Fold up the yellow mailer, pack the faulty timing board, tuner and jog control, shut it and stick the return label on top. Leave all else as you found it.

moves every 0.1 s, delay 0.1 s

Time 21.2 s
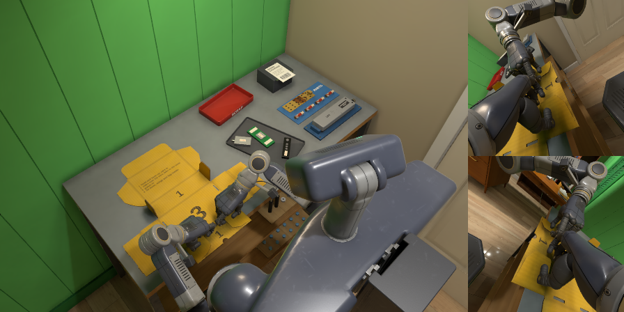C550 R495784415487599490425484436013t517527605i517567606m506544570r490541561l479540556e579770407 L476784397512599512429517431013t517473605i517433606m506456569r490459562l479461556e486771319

R502487500t501501501i500499500m500500501r500500501l500500501 L499486499t501499501i500501500m500500501r500500501l500500501
R503471503t500495502i499504502m500500503r500500502l500499502 L497471497500500500500t500505501i499496501m500500503r500500502l500500502
R508464507t499491503i498508502m500500504r500499503l500499503 L492465492t499509501i499493501m500500505l500500503
R514466512t499494501i499505501m500500504r500499503e498492521 L487467487t499506501i499495501r500500502l500500502
R520471520t499494500i499506500m500500502l500500502 L479471482t499506501i499494501r500500502l500500502e475491500
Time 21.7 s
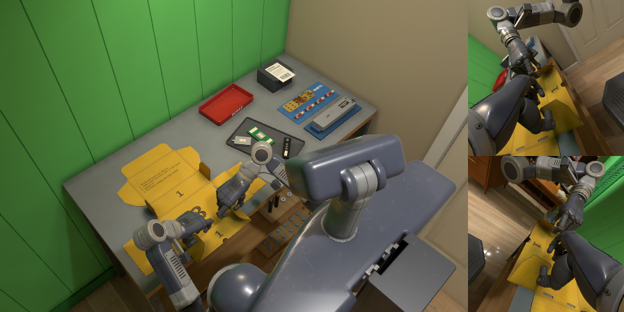C550 R499771419487599490425484436021t517522607i517572608m506544574r491540565l479539558e578768414 L472771394512599512429517431020t517478606i517429607m506456574r490459564l479461559e479768321

R524477528t500497499r499500502 L471476479e470488491
R526483537t500496500i500504500 L461483477t499504500i499496500r500500501e465483483
R525489543500500499500i500502500e512486527 L454490477499500500500i500497500e463479478
R520499547501500498500e520481534 L451499483498500502500t500502500e462475477
R514508550503500497500e521477536 L450507490497500503500e463472478
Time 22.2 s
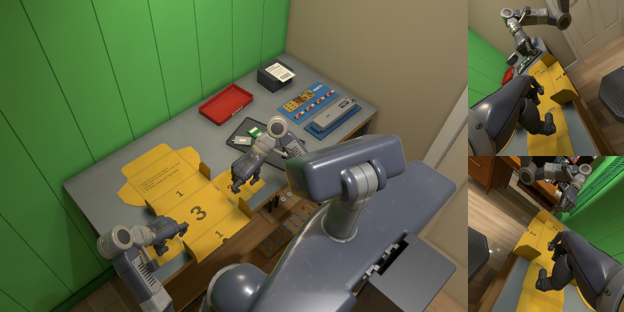C550 R511764439488599490425485436028t516517607i516577608m506544574r490540566l478539560e584761427 L450764384511599511429515431028t516483607i516423608m506456574r490459566l479461560e461759312

R508515551503500496500e512478530 L450515496497500503500e466470483
R506521548503500496500 L452521498497500504500e474475493
R508532537503500497500 L462532494497500503500e489489499
R510538525 L475538491
R508526512 L489526493500500501500
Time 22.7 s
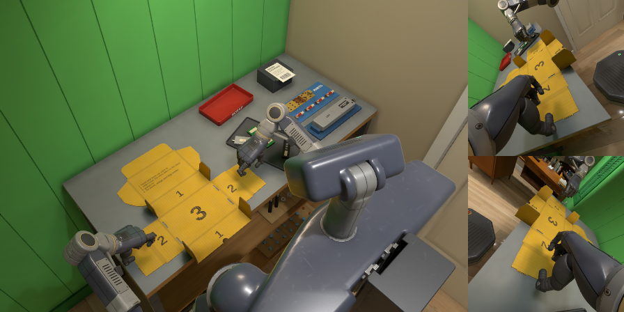C550 R516778462494600494424492436028t516517607i516577608m506544574r490540566l478539560e588755435 L427778381507600505429509430029t516483607i516423608m506456574r490459566l479461560e451750308

R504509502501500500500 L497509497
hold
L501499500500500501500
hold
R500501500 L501501500
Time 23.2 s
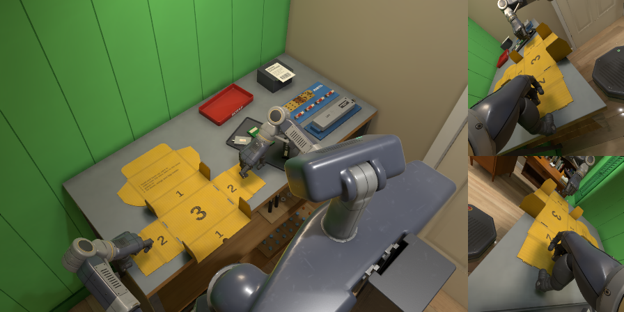C550 R517780463494600495424492436028t516517607i516577608m506544574r490540566l478539560e588756434 L426780380506600506429508430029t516483607i516423608m506456574r490459566l479461560e451751308

R499507498 L500508500
R499514496 L500515500
R499514497 L501514500500501500500
R499510498 L502509501
R498505497 L503505502
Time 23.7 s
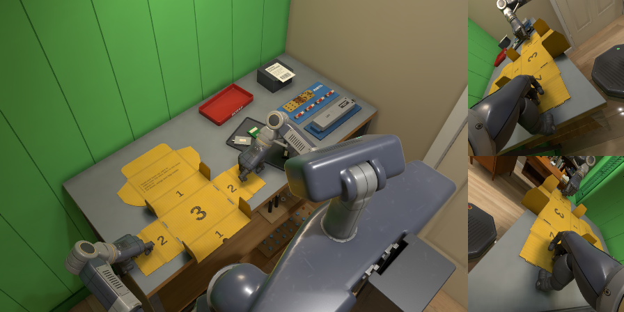C550 R516786462494600495424492436028t516517607i516577608m506544574r490540566l478539560e588757432 L426786381506600505428508431029t516483607i516423608m506456574r490459566l479461560e453752308

R497501496 L505501504
R496501495 L506501505
R496501495 L506501505
R497499495 L504498503
R498496496 L503495501
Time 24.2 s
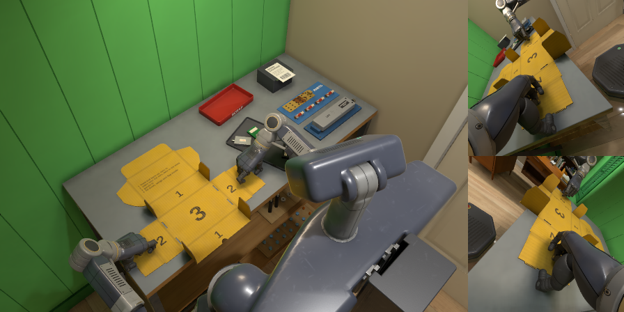C550 R514786460494600496424493436029t516516607i516577608m506544574r490540566l478539560e587758432 L428786383505600505428507431030t516485607i516423608m506456574r490459566l479461560e453752309

R498494496 L503491500
R498491497t499501499 L503489500
R498489497t499502499 L503488501t500497499
R498488496 L504487503
R497487495 L506485504501500499500t499496498e495495500
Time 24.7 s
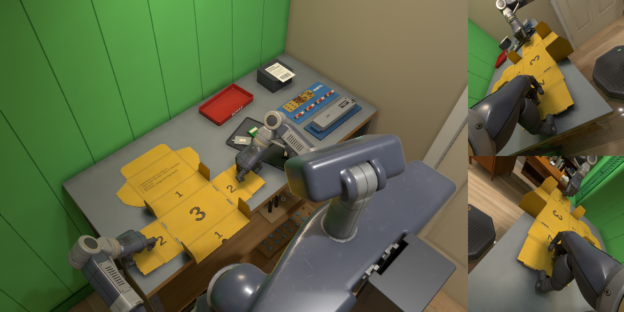C550 R514782460494600495424493436030t516515608i516577608m506544574r490540566l478539560e587757433 L428781383505600505428508431031t517485608i516423608m506456574r490459566l479461560e452751309

R496486494499500501500t499503498 L508484506502500498500
R494486493498500502500t499504498 L509484507503500496500
R493486491497500504500 L511484508505501495500
R491486490495500506500t499504498 L513486510507501494500t499496498
R489487489494499506500 L514488511507500493500t499496498
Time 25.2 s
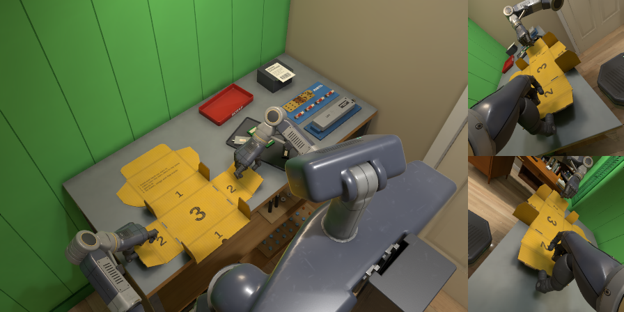C550 R511774457489599492424486437030t516515607i516577608m506544574r490540566l478539560e586756434 L432772386512599512429517432029t516483607i516423608m506456574r490459566l479461560e451750310

R488489488494499506500t500504498 L514492512506500492500
R487492487494499506500 L513495512506501493500t499499499
R487495487494499506500 L513499512t499501500
R487498487495500505500 L514501513502500498500t499502501
R488501487t500499500 L513504512t499503501
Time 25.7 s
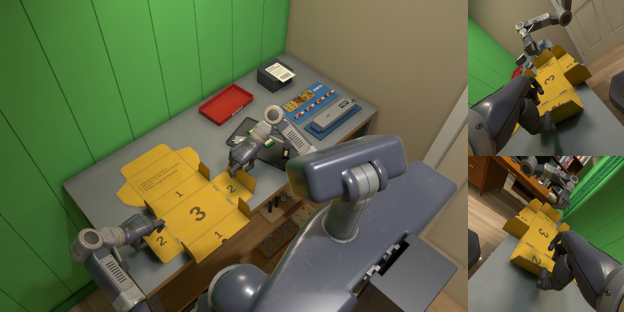C550 R505769452479596483426473438025t516521605i516577608m506544574r490540566l478539560e583757433 L439768392520596520431528434025t516480605i516423608m506456574r490459566l479461560e453753313

R488503488t500497501e498501498 L511504510t499504501
R490502490t500496501 L506494505t499505501
R492499492t500495502 L503482499500500501500t499506501
R495491494t500495501 L510477494502500506500
R497482495501500499500t500496501 L520479490503499511500t501501500e507505487
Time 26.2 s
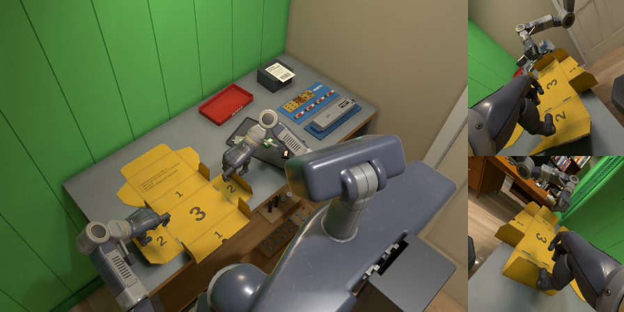C550 R500767448479596482426472439028t516517607i516577608m506544574r490540566l478539560e582757433 L443763394516596521430526434030t515484607i516423608m506456574r490459566l479461560e454753313

R492478490503500497500 L527485488504499515500t501499500
R484480483505501495500t500500499 L530490487504499517500
R475485477507501492500t500501500 L530493487504499517500
R470488473508501490500 L529494487504499517500
R467489471509502490500 L529494488504500517500
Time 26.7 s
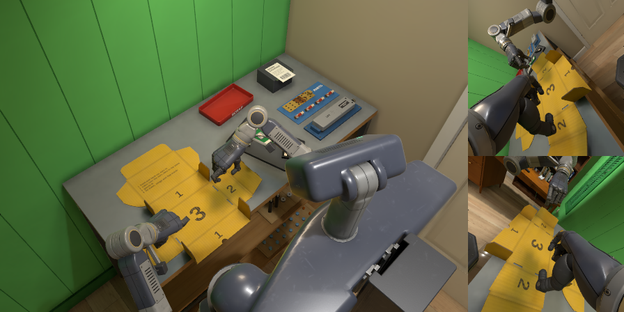C550 R490758439491599492423488437029t516516607i516577608m506544574r490540566l478539560e573751439 L457757388486595528426509433029t516483607i516423608m506456574r490459566l479461560e464760306

R470490472508502491500 L527493489503500516500
R482494482505501494500 L518495492502500510500
hold
hold
hold
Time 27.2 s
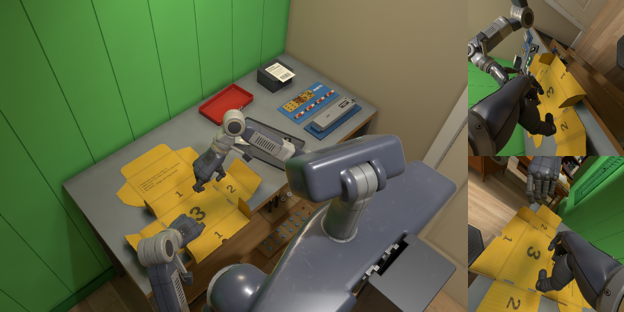C550 R481756432501600500421501438029t516516607i516577608m506544574r490540566l478539560e564745442 L464755384472591532425500433029t516483607i516422608m506456574r490459566l479461560e470764304

hold
hold
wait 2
R502500500
hold
hold
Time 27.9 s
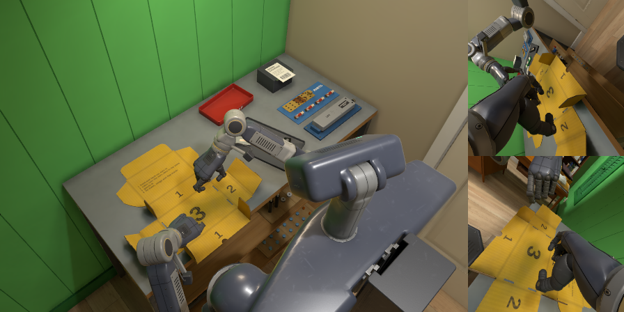C550 R482756432500600500421500438029t516516607i516577608m506544574r490540566l478539560e564745441 L464756385472591531425500433029t516483607i516422608m506456574r490459566l479461560e470763304

hold
Lt500501501i500499502m500500501
Lt501505508i500493510m499499511r499500503l500501501
Lt502514515i501483516m498488532r499499525l501503513
Lt499522514i503478513m498459546r496473551l499491538
Lt499522507i505485506m499446537r497445550l494458546
Lm500457516r498444528l491438528
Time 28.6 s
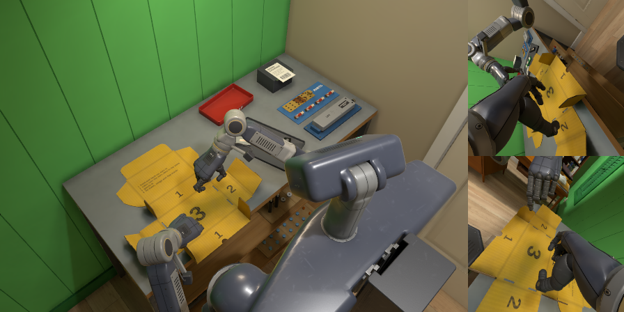C550 R482756432500600500421500438029t516516607i516577608m506544574r490540566l478539560e564745441 L464756385472591531425500433081t516506623i519398625m504420623r487435617l477450600e470763304

Lt500505500i502496499m500474502r501462505l495450505
Lt499503500m500488499r501482498l499476494
Lr500491498l500490495
Li500499500m500498500
Ll500495497
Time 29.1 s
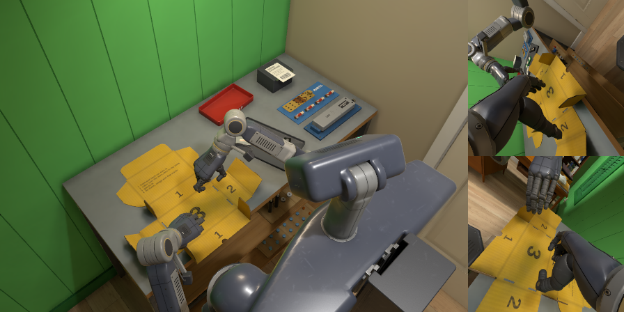C550 R482756432500600500421500438029t516516607i516577608m506544574r490540566l478539560e564745441 L464756385472591531425500433096t515513623i521394624m504394625r487394622l472398604e470763304

Rt501498504i499504506m500500505r500500501 Lr500499500
Rt503490513i500514515m499505524r500499515l501498506
Rt500481516i502523516m498530544r499512540l501501528
Rt499476511i504520509m496553542r497548552l497527546
Rt500482503i505509502m497548524r498565537l493557537
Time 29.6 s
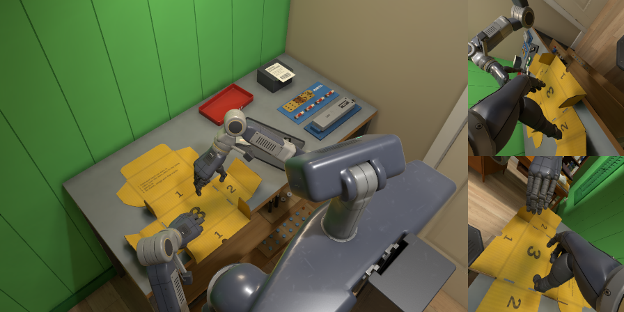C550 R482756432500600500421500438062t517502623i517598625m503559612r489544597l480537580e564745441 L464756385472591531425500433096t515513623i521394624m504394625r487393622l473398603e470763304

Rt499492500i503504499m501530507r499552513l493557514
Rt498497499i502503499m502516500r500520499l496538495
Rr500508498l499516494
Rr500504499
Rt500499500m500502500l500503499
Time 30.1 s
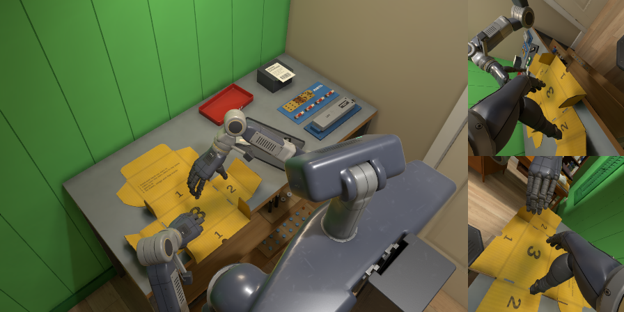C550 R482756432500600500421500438096t515489623i521606624m504606625r487606622l472604603e564745441 L464756385472591531425500433096t515513623i521394624m504394625r487393622l473398603e470763304

hold
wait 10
R498501497t500503501i500498501m500497500r500497500l500499500 L501500499t500497501i500502501m500503500r500503500l499500500
R496504495t500504501i500494502m500499500r500494500l500498501 L501501499501500501500t500494501i500505501m500504500r500504500l499502501
R496505494t500503501i500495501m500497500r500497500 L501501498502500502500t500495501m500505500r500505500
R496504494t500506501i500494501m500496500r500495500l500499501 L501501498t500493502i500503501m500500501r500505500l500501501
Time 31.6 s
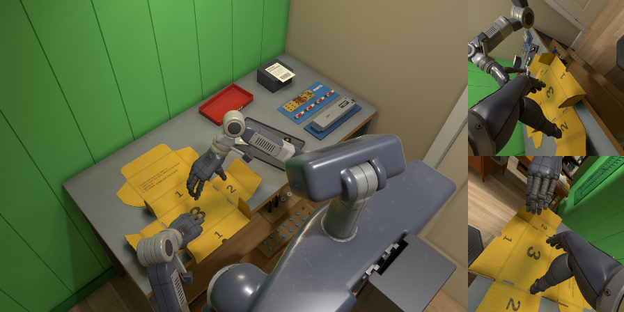C550 R481757431500600500421500438096t515490624i521604625m504605626r487603622l473600605e563746441 L464756385471590532425500433096t515510624i521397625m504396625r487396622l472400605e471764304

R496504494i500497500m500496500 L501501498501500501500t500497500i500498499m500503500r500503500
R496504495t500505500i500496500m500496500r500495500l500497501 L501502498502500501500t500495500i500498499m500504500r500505500l500501501
R496504495t500504500m500495500r500496500 L501502498502500501500i500499499
R496505495t500504500i500497500r500495500l500499500e499499501 L501501499501500502500t500496500i500502499m500505500r500505500l500503502
R495505495t500504500i500497500m500495500r500496500l500498501 L501501499501500502500t500497500i500503498m500505500r500504500l500502501
